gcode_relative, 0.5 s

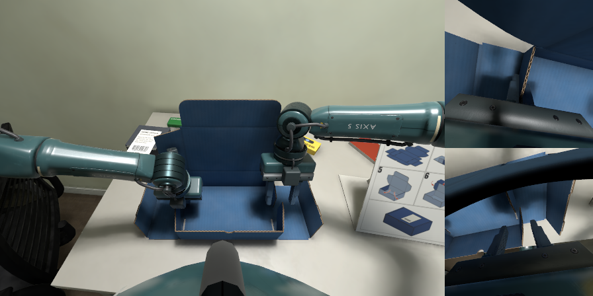R 388 -144 90, -26 0 -97, 1 -100 0, 48. L 431 107 17, 28 0 -96, 0 -100 0, 3. Base. Head 0 44. Camera 111 0 534, 72 0 -70, 0 -100 0

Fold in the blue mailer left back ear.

T1 G91 G1 X-14.1 Y2.8 Z-50.8
T2 G91 G1 X0.0 Y0.0 Z0.0 A0.0 B0.0 C0.0 S0.0
